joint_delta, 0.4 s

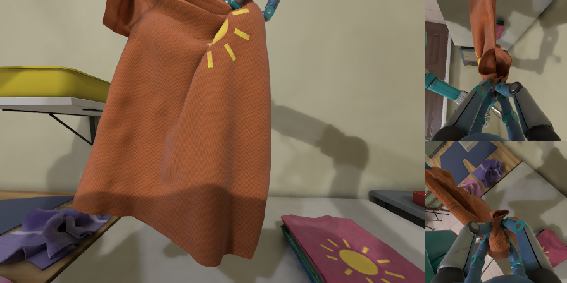R joints 117 53 -71 96 -58 67 -19, 428 -11 459, 17 56 -81, 10 -83 -55, 7, tips 0 -8 122, 11 0 122, 0 13 121, -6 0 121. L joints 162 81 -133 114 -14 43 89, 394 144 497, 27 -75 -60, 59 63 -51, 1, tips 0 4 122, 8 0 127, 0 -10 125, -6 0 127. Torso joints 404. Base. Head 3 6. Camera 169 5 300, 99 5 -10, 5 -100 0

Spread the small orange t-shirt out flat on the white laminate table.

R506501493506493499518493t500524481i464500469m500469475r531500472 L465481589435460573571499t500475480i456500458m500541461r545500457 B500500500 E500501
